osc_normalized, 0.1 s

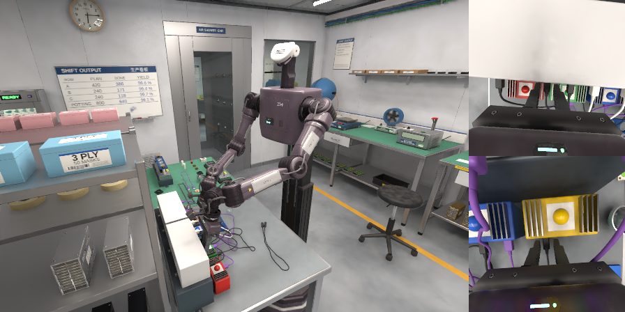R 542 -125 33, 26 -6 -96, -19 -98 0, 26. L 675 153 143, 25 -5 -97, -20 -98 -1, 26. Base. Camera 997 784 790, -56 -74 -36, -79 61 -2

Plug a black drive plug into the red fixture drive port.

[-0.006, 0.003, 0.025, 0.000, 0.000, 0.000, 0.53, -0.007, 0.001, 0.027, 0.000, 0.000, 0.000, 0.53, 0.000, 0.000, 0.000]
